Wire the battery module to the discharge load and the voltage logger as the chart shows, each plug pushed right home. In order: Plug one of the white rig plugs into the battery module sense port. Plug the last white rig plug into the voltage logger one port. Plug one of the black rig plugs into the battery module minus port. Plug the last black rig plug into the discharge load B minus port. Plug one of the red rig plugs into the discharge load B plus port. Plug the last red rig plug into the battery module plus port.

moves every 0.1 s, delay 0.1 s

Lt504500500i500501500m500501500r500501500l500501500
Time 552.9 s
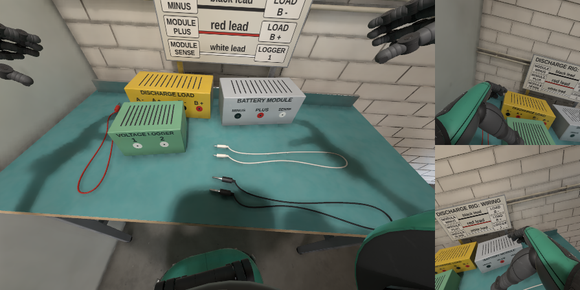C549 R564513318435564541545489589096t515488623i521606624m504606625r487607622l472604602e624556249 L415526325569557544538523411096t515512623i521394624m504394625r487393622l472396602e399581243 E488540

Lt516492501i501500500m500514501r500509502l500508504
Lt516483502i501502500r500511502l499506504
Lt513469503i500505501m500514501r500510502
Lt508468501m500509499r500507500l500504502
Lt505466496i499507501r500505499l501505502
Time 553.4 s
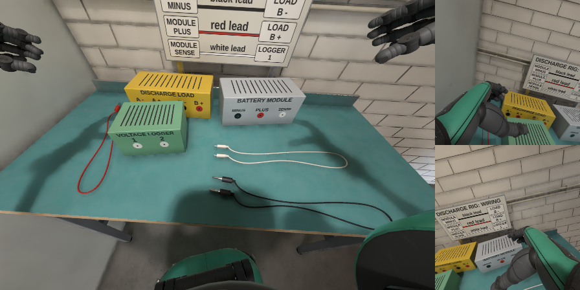C549 R564513318435564541545489589096t515488623i521606624m504606625r487607622l472604602e624556249 L415526325569557544538523411065t533485626i521399625m504410626r488405624l471404607e399581243 E488540

Lt505467492i500506501
Lt504468488i500505501r500504499
Lt502470484i500505500r500504499
Lt500473481r500504499
Lt498476479i500503500
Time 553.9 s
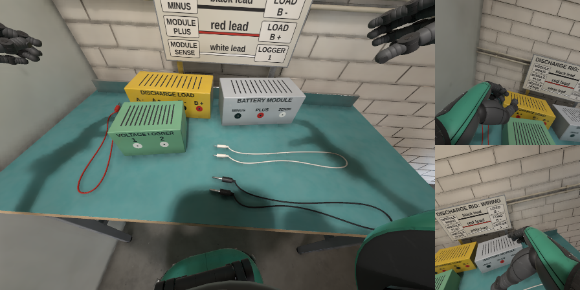C549 R564513318435564541545489589096t515488623i521606624m504606625r487607622l472604602e624556249 L415526325569557544538523411012t538437609i521408626m504413625r488412622l473409609e399581243 E488540

Lt497480478i500504499
Li500504499
Lt500494490i500504499
L501499500t508497493
L504497501501502502500
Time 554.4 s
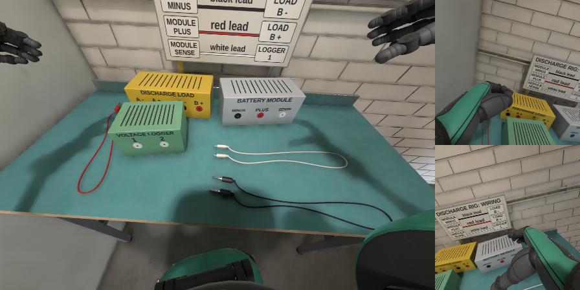C549 R564513318435564541545489589096t515488623i521606624m504606625r487607622l472604602e624556249 L416526325569557544538523411000t539417586i521413625m504413625r488413621l472408608e399581243 E488540

L511493503503504504500t509498494
L518489504505506506500t507497493
L525485505507509509500t506497493e495490508
L532482505509511512500e493486509
L538480505511512514500t501499496e493484512
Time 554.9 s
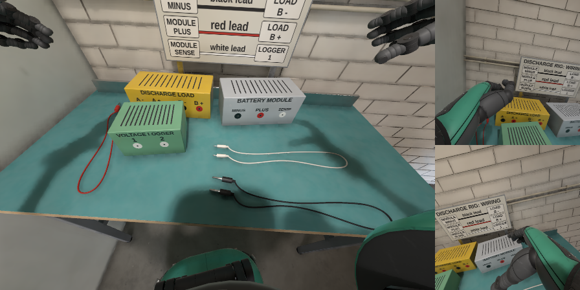C549 R564513318435564541545489589096t515488623i521606624m504606625r487607622l472604602e624557249 L426520327567562541521537410000t551413576i521413625m504413625r488413621l472408608e397576247 E488540

L544480504513514516500e493482514
L548481502514516517500e493479514
L551482500515517519500t500500499e492476514
L552485498516518520500t501500500e492472513
L553489496517518520500t502500500e492471511
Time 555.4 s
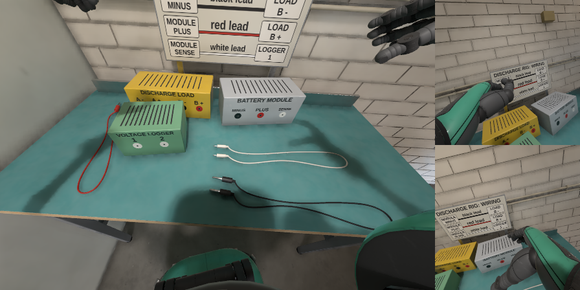C549 R564513318435564541545489589096t515488623i521606624m504606625r487607622l472604602e624556249 L452511328555573540478559422000t550413573i521413625m504413625r488413621l472408608e393563255 E488540

L552493495517518521500e491469509
L549499494517517521500e491467507
L544504494516517520500e491467504
L538509495516516520500e491467501
L531513496515514519500e492467498
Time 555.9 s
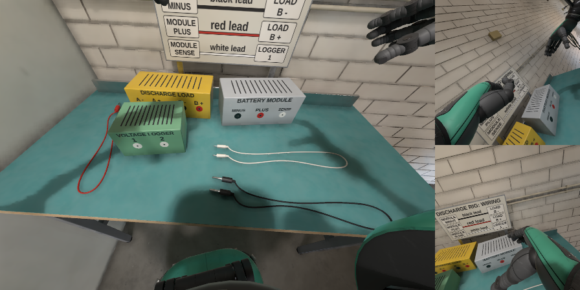C549 R564513318435564541545489589096t515488623i521606624m504606625r487607622l472604602e624556249 L476512326538579549434560455000t552413573i521413625m504413625r488413621l472408608e388545259 E488540

L524515498514513517500e492468495
L517516500513512516500e492470493
L510518502512510515500e492471490
L504517504512508513500e493472488
L498515506511506511500e493475486
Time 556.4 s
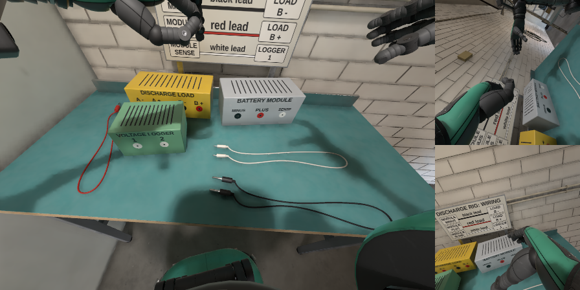C549 R564513318435564541545489589096t515488623i521606624m504606625r487607622l472604602e624556249 L484521327526575561412544483000t552413573i521413625m504413625r488413621l472408608e384528255 E488540

L494514507510504510500e494478486
L490512507509503508500e495480485
L488511507508503507500e495485486
L487508507508502506500t499500499e496486487
Re501500499 L487507508507500505500e497488488
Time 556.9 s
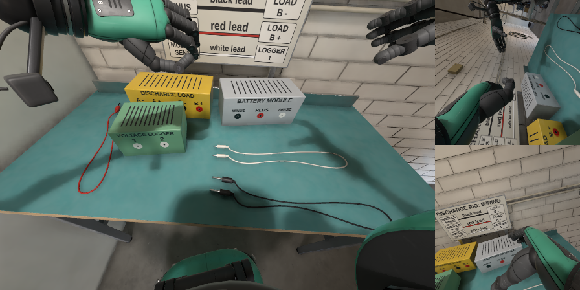C549 R564513318435564541545489589096t515488623i521606624m504606625r487607622l472604602e624557249 L478528331519567572405532495000t552413573i521413625m504413625r488413621l472408608e382519247 E488540

L487504507506500504500e498489489
L488504505504500503500t499500499e499493492
L490501504504499502500e498493491
L493502503503499501500e499495494
L495501502502500501500t501500501
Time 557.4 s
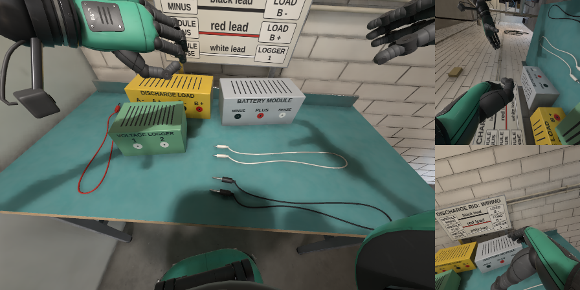C549 R564513318435564541545489589096t515488623i521606624m504606625r487607622l472604602e624556249 L473529335515561577404527497000t551413572i521413625m504413625r488413621l472408608e381515242 E488540

hold
hold
hold
L500503502497501499500
L499507505494501499500
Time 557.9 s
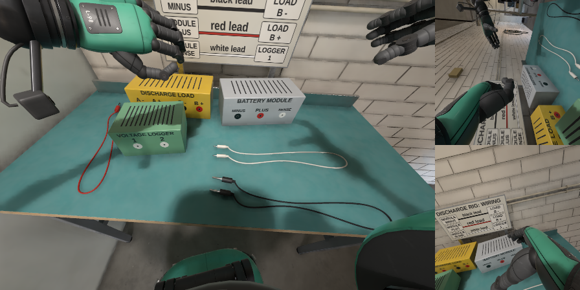C549 R564513318435564541545489589096t515488623i521606624m504606625r487607622l472604602e624556248 L472529335515561578404527497000t552413573i521413625m504413625r488413621l472408608e380515242 E488540

L498512509491503497500
L497517513487504496500
L497520515484505495500
L497521516484505494500
L496522517483505494500
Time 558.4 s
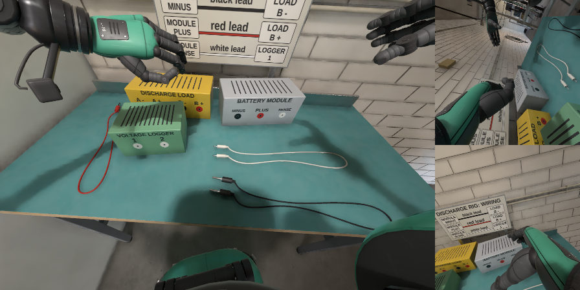C549 R564513318435564541545489589096t515488623i521606624m504606625r487607622l472604602e624556248 L471540341526577558406534497000t552413573i521413625m504413625r488413621l472408608e383521251 E488540

L496522517483505495500e512510523
L497522516484505495500e513509522
L497522516484505495500e515512523
L497522516483505495500t499500500e518515525
L497523516483505495500e521520526
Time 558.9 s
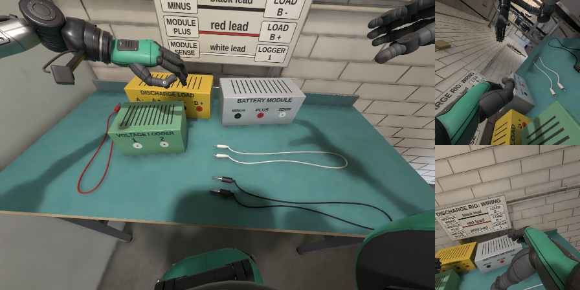C549 R564513318435564541545489589096t515488623i521606624m504606625r487607622l472604602e624556249 L469552349539588528409542495000t552413573i521413625m504413625r488413621l472408608e391528264 E488540

L497524516484505495500e523523525
L497526514486504496500t499500499e524523522
L498530510490503497500e519524514
R500499499 L498532505494501498500e512522508
L498532501t501500501
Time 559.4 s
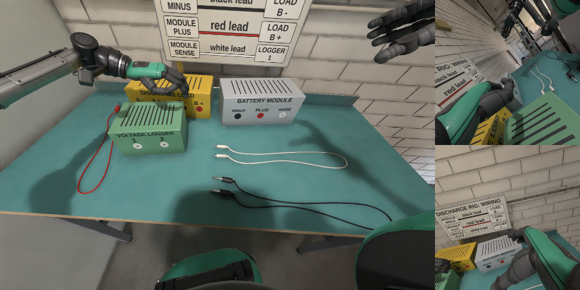C549 R564513318435564541545489589096t515488623i521606624m504606625r487607622l472604602e624556248 L468567354547588505412547491000t550413572i521413625m504413625r488413621l472408608e402541274 E488540

L498528500500500500500t502500501
L499526500
L500522500
L500516500
L499510499
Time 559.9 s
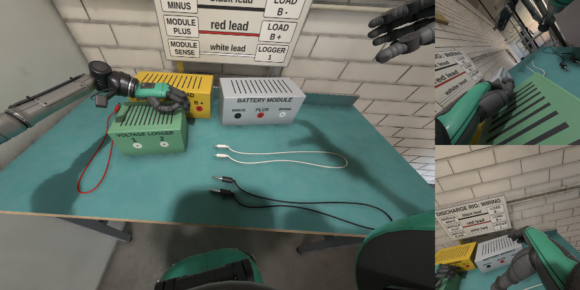C549 R564513318435564541545489589096t515488623i521606624m504606625r487607622l472604602e624556249 L468580355547588505412547491000t552413573i521413625m504413625r488413621l472407608e403547274 E488540

L499505499
Ll500501501
Li500500501l500503501
Ll500505502
Li500502501l500506502
L498501500l500505502
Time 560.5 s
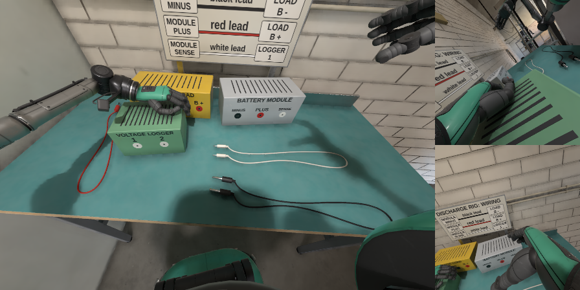C549 R564513318435564541545489589096t515488623i521606624m504606625r487607622l472604602e624556249 L468581355547588505412547491000t552413573i521412626m504413625r488413621l471407608e403548274 E488540

L496502500i499504501l501505502
L493502499500498500500t499500500i499504500l503504501
L490501499500497500500i499506499l505502500
L486501500500496500500i499506499l506500500
L483501501500494500500i499509500l507501500
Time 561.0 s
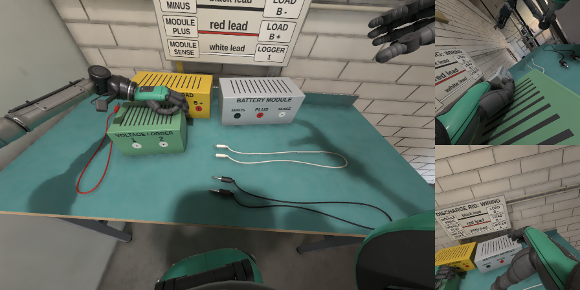C550 R564513318435564541545489589096t515488623i521606624m504606625r487607622l472604602e623556248 L466581355546589506412546488000t552413573i521409624m504413625r488412621l471410609e401548272 E488540

L480501502500492500500t499500499i499513500l506503500
L477501502500490499500i498512501r499504501l504501500e485497487
L475502502500489498500r499508501l501498499
L473502502500489498500t501500501i498511501m500501500r499512501l500500501
L474502501500489498500i498511501m500502500r499514500l499501501
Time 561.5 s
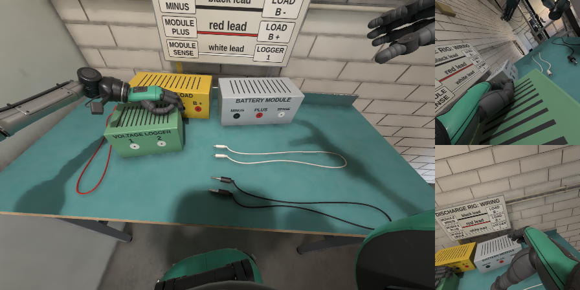C549 R564513318435564541545489589096t515488623i521606624m504606625r487607622l472604602e623556248 L460581356543589513414545475000t551413572i521407624m504412625r487408621l471410609e395546267 E488540

L474502500500489498500m500503500r500514500l499503501
L474502499500489498500t501499500m500504500l499500500
L473503498500490498500r502513500l500498499
L476503497501491498500t501500500m500504500r503513500l503499500
L480503497501493498500r504513500l506501500
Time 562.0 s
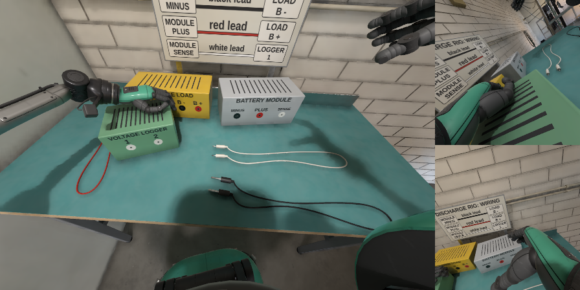C550 R564513318435564541545489589096t515488623i521606624m504606625r487607622l472604602e623556248 L453580357540589520419545462000t552412573i520407624m504413626r487409621l469410609e390546261 E488540

L484503497i499510501m500504499l507503501
Ll507503500
L488503496500498498500m500503498r501513500l506501500
Li498510501r500513499l504498499
Lt499500500m500501499r498513499l501494498
